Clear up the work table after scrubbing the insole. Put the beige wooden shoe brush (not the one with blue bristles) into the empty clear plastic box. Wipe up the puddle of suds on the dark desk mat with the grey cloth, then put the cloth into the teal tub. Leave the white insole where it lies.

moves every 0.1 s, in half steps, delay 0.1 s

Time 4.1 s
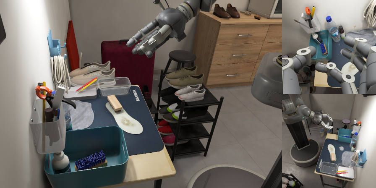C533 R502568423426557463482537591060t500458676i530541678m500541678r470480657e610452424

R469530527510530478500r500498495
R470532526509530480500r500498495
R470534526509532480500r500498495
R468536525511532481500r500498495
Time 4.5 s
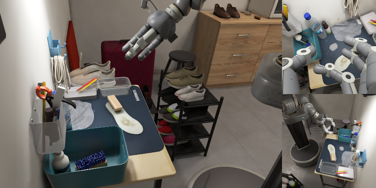C533 R495576430431570483509532594060t500458676i530541678m500541678r470477651e606453423

R470536521512530484500r500499495
R473538520510530487500r500499495
R478538518510528489500r500499495
R483530512508520493500r500499495
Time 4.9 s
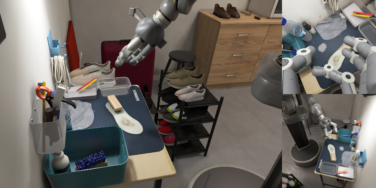C533 R489585436438579504535523591060t500458676i530541678m500541678r470475644e596456421

R488522512507516494500r500499495
R490522511506516496500r500499495
R487522509506516496500r500499495
R485530508508518497500r500500495
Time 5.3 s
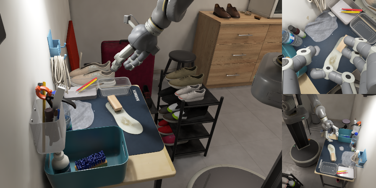C533 R486591439444581516549517586060t500458676i530541678m500541678r470474638e587460410

R485540517511522496500r500500495
R483546516511526496500r500500495
R482554518512530499500r500500495
R483562521515532501500r500500495
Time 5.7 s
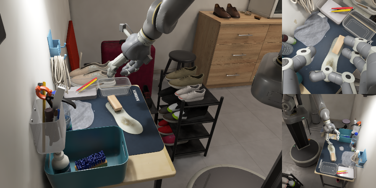C533 R483599442450582530563510577060t500458676i530541678m500541678r470473632e577468396

R484568519517534501500r500500495
R486568520516532503500r500501495
R488562521514528502500r500501495e455590445
R491554518514526502500r500501495e461574470
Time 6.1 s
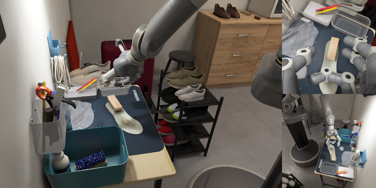C533 R480614447460577550580503560060t500458676i530541678m500541678r470474625e564488377

R494544513510520502500r500501495e470556484
R498532510507514503500e479540488
R499518506e490522493
Re497508496
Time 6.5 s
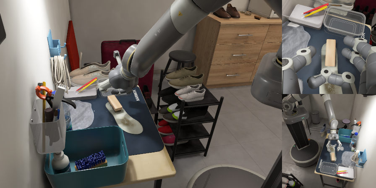C533 R478623451467572562588500547060t500458676i530541678m500541678r470475619e558501373

hold
hold
R505522498
R510546498
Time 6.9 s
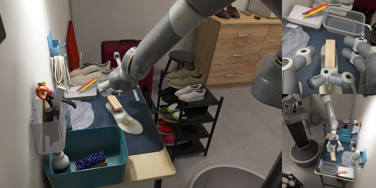C533 R478624451467571562589500546060t500458676i530541678m500541678r470475619e557502372

R512558499
R510560498500502500500
R507556499
R503548499
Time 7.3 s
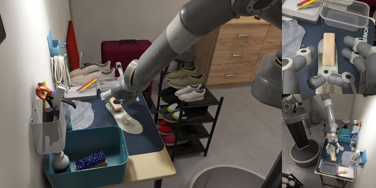C533 R480636451468571562589500546060t500458676i530541678m500541678r470475619e554512368

R503536499
R502524501
R500512500
hold
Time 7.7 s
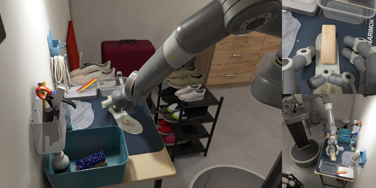C533 R481644451468571563589500545060t500458676i530541678m500541678r470475619e552520366

hold
hold
Rt500516500i500492500m500489500
hold
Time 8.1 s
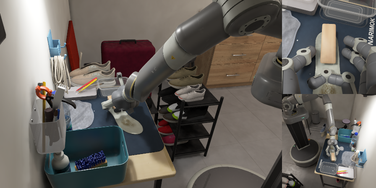C533 R481645451468571562589500546060t500458676i530541678m500541678r470475619e552520366

Rm500489500
Rm500493500
hold
Rm500497500
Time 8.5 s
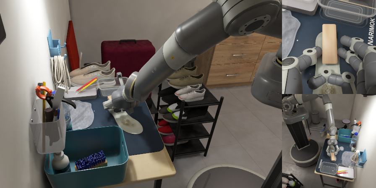C533 R481645451468571562589500546033t500472676i530533678m500529678r470475619e552520366

Rt500502500m500495499
Rt500503499m500494498
Rt500504499m500493498
Rm500492498
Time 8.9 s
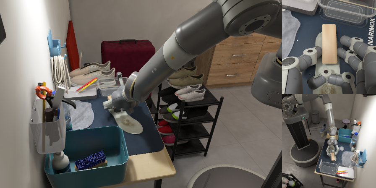C533 R481645451468571562589500546032t500472676i530533678m500528678r470475619e552520366

Rt500505498m500492497
Rt500506498
R500494500
R500468500
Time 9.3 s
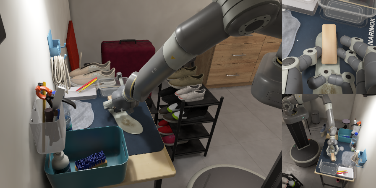C533 R481645451468571562589500546030t500473676i530533678m500527678r470475619e552520366

R501440503500498500500
R500424513499490497500
R500424524498482495500
R499444535497474492500
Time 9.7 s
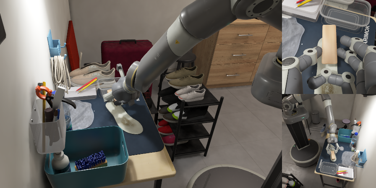C533 R481633451466572561587500549030t500473676i530533678m500527678r470475619e555510368

R499468539495468491500
R501482540495466491500
R501488540495464491500
R499492539495464491500
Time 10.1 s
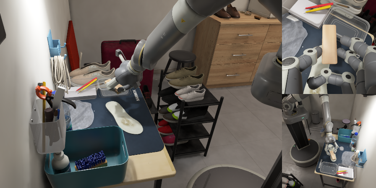C533 R480625459458576550574496568030t500473676i530533678m500527678r470475619e556503373

R498496541495464491500
R499498544495464491500
R499498544497464492500
R497498543497466492500
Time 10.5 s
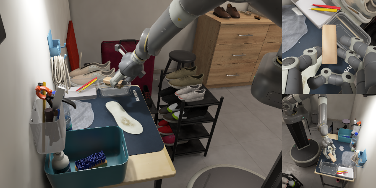C533 R480624468452581535551494586030t500473676i530533678m500527678r470475619e552506378

R496500540495466491500
R498500541494464490500
R497498543495464491500
R497498543494466493500
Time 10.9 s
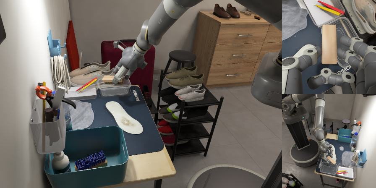C533 R480624477451585519526494596030t500473676i530533678m500527678r470475619e547505393

R496500540495466491500
R498498541495464491500
R498498541495466491500
R498500537494470493500
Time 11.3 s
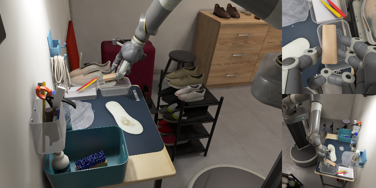C533 R479624486454589503498496600030t500473676i530533678m500527678r470475619e544505411

R497500530496474494500
R498498523498480495500
R499498517497486496500
R500500509498492499500
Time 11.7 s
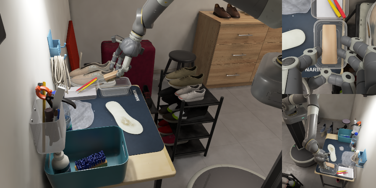C533 R479624493459591492478499598030t500473676i530533678m500527678r470475619e543508423

hold
hold
hold
R499524502500502500500e491522496
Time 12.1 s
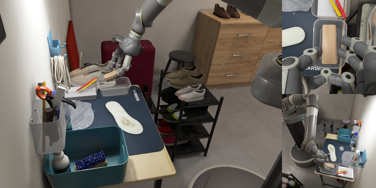C533 R479624494460591489474500597030t500473676i530533678m500527678r470475619e543509426

R499550502500504500500
R500560500500504500500
R502552501500504500500
R502538501500504500500
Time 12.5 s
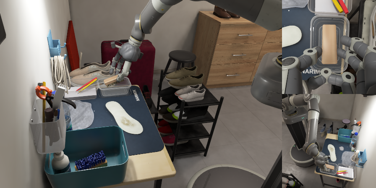C533 R478633494460591490476500597030t500473676i530533678m500527678r470475619e541515426

R500528500
R498514499
hold
hold
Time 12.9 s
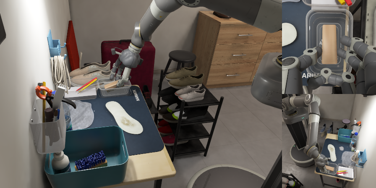C533 R479640494460591491478501598030t500473676i530533678m500527678r470475619e540519428

Rt500492500m500503500
Rt500487500m500504500
Rt500484499m500506500
Rt500493499m500503500
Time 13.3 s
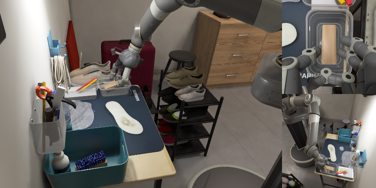C533 R479640494460591491478500598037t500468676i530533678m500529677r470475619e540519427

Rt500501500m500501501
Rt500507501
Rt500509501
Rm500500501
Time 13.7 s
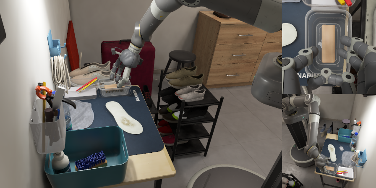C533 R479639494460591491478500598042t500464675i530533678m500530678r470475619e540519427

hold
Rm500498500
Rm500498499
Rm500498498
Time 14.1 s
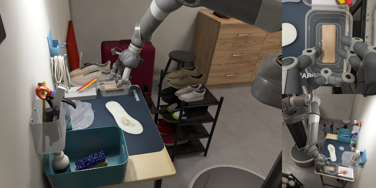C533 R479639494460591491478500598035t500471676i530533678m500529679r470475619e540519427

Rm500500498
R500480500m500502500
R500450500
R495436482500502504500m500502501e513456473
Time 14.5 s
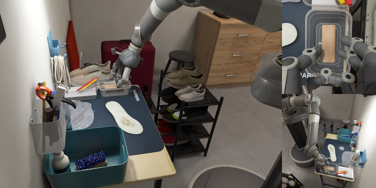C533 R479638494460591491478500598033t500471676i530533678m500528677r470475619e540517427

R487438456498502508500e513452458
R477458432497500512500e514458451
R471482417498502514500
R465500410497502516500
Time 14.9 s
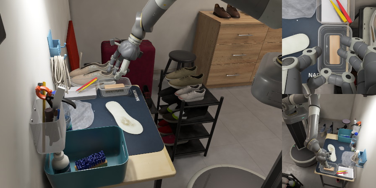C533 R476625485454588490479500598035t500471676i530533678m500530678r470475619e543507419

R459504410497502516500
R454510416498502514500e500504453
R450516419498502514500e497514454
R447520421498500514500e495520460
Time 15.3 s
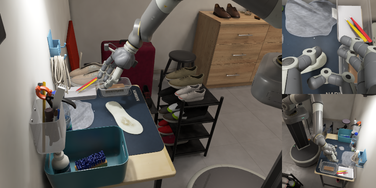C533 R466626466444582490481499598035t500471676i530533678m500530678r470475619e544505408

R444518427498500513500e494524462
R447518435498502510500
R452518442498502510500
R464514454498500510500
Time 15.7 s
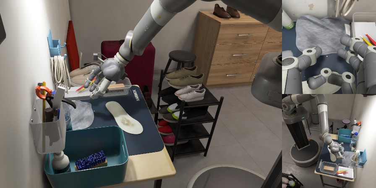C533 R454630449437577489482499598035t500471676i530533678m500530678r470475619e543510400

R473508467498500508500
R483504479
hold
R500500500
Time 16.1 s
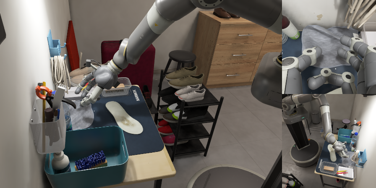C533 R447632441433573488482500598035t500471676i530533678m500530678r470475619e542514397

hold
hold
hold
Rt500488500i500507499m500511500
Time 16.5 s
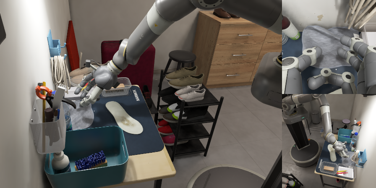C533 R447633441433573488482500598035t500471676i530533678m500530678r470475619e542514397

Rt500487500
Rt500488500i500506500
hold
hold
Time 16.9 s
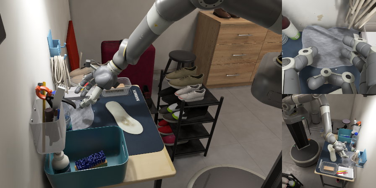C533 R447633441433573488482500598055t500461676i530539678m500540678r470475619e542514397

Ri500501500
Rt500499500
hold
hold
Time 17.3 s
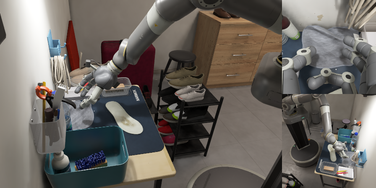C533 R447632441433573488482500598059t500458676i530540678m500541678r470475619e542514397

R492522498
R484542497
R481550498
R484548497
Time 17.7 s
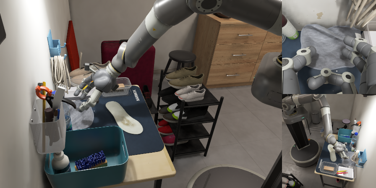C533 R445637441433573488482500598060t500458676i530541678m500541678r470475619e541518398

R488542497
R492536498
R496530500e496530494
R500522500
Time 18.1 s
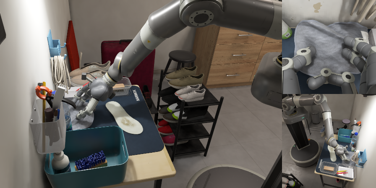C533 R442647440433573488482500598060t500458676i530541678m500541678r470475619e538526399

R500512500
hold
Rt500499500
hold
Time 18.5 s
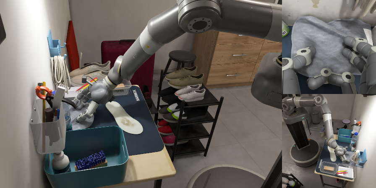C533 R442650440433573488482500598060t500457676i530541678m500541678r470475619e538530399

hold
Rt500499500
R501506498
hold
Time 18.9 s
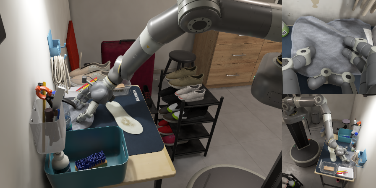C533 R442650440433573487482500598060t500457676i530541678m500541678r470475619e538530399

hold
hold
Ri500491501m500493502
Rt500516500i500493502
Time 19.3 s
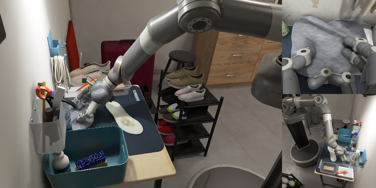C533 R442650440433573487482500598060t500458676i530541678m500541678r470475619e538530399

Rt500514502i500492502m500493503
R501506498t500513501i500491500m500493502
Rt500509501i500489500m500493502
Rt500508500i500489499m500493502
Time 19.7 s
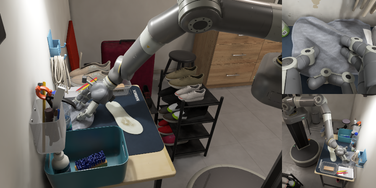C533 R442649440433573488482500598046t500467677i530532680m500537681r470475619e538530398

Rt500508500i500489499m500492501
Rt500507500i500490498
Rt500506500i500493499
R498510495498500499500t500506500m500494500
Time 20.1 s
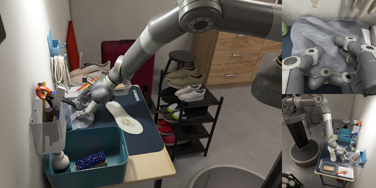C533 R442649441432573489482498598035t500475677i530518679m500534682r470475619e538529398

Rt500506500
R500510496t500507500m500495500
Rt500512497m500490497
Rt500518493m500485497
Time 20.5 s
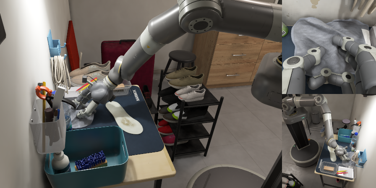C533 R442649441432573489483498598028t500481678i530515678m500533683r470475619e538530398

Rt500520491
Rt500506497
Rt500496502
Rt500492503m500491498
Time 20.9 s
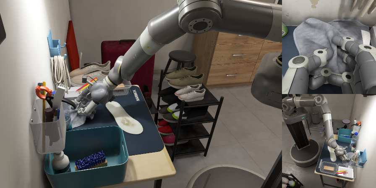C533 R442649441432573489483498598003t500498671i530515678m500525681r470475619e538530398

Rt500493503
Rm500490498
Rm500490497
Rm500490497
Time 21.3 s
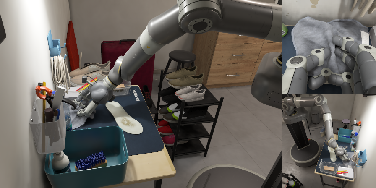C533 R442649441432573489483498598008t500490674i530515678m500522681r470475619e538530398

Rm500490497
Rm500491497
Rt500498501m500490497
R503502495m500489496
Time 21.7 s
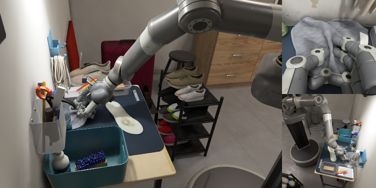C533 R442650441432573489482499598002t500490675i530515678m500516679r470475619e538530398

R511484485499494497500t500497501m500489496
R519466478499488497500
R524468478500478500500t500501500
R525484476500468500500
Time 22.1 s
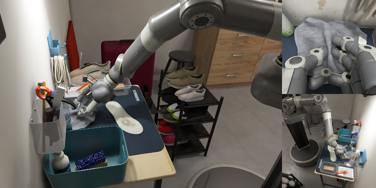C533 R444646438434573486478499598002t500487676i530515678m500512678r470475619e539526397

R525496476498464499500t500503499
R524496478498464499500
R523496480498466499500
R520498481498468499500
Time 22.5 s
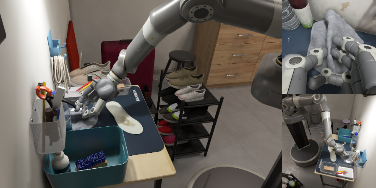C533 R450644432439573470455499589002t500486676i530515678m500512678r470475619e539523402

R517500484498472499500
R512500488498480499500
R508500493498488499500e498506504
hold
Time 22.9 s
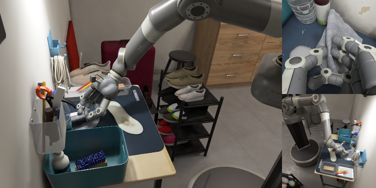C533 R454644428447573458438500578002t500486676i530515678m500512678r470475619e538523406

hold
hold
R525508485
R550516470
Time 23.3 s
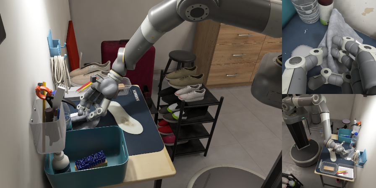C533 R454644428448573456436500577002t500486676i530515678m500512678r470475619e538524406

R557520463
R554522466
R544520468e507494472
R533516472
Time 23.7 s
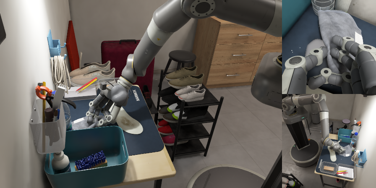C533 R465648421447573456436500577002t500486676i530515678m500512678r470475619e539520401

R531510481
R532508489m500492497
R520508481
R503506470
